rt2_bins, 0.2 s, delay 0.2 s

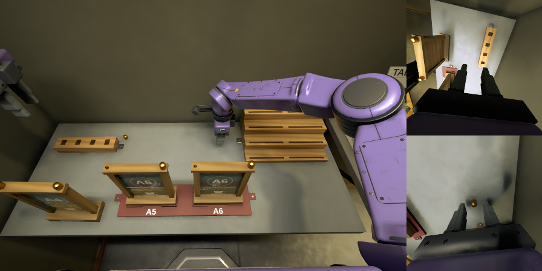R 558 -70 35, 0 0 -100, 100 -1 0, 38. L 471 428 302, 0 1 -100, 100 -1 0, 34. Head -1 54. Camera 123 -1 655, 58 -1 -81, -2 -100 0

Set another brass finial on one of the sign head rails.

0 128 128 128 128 128 128 152 128 128 128 128 128 128 163 128 128
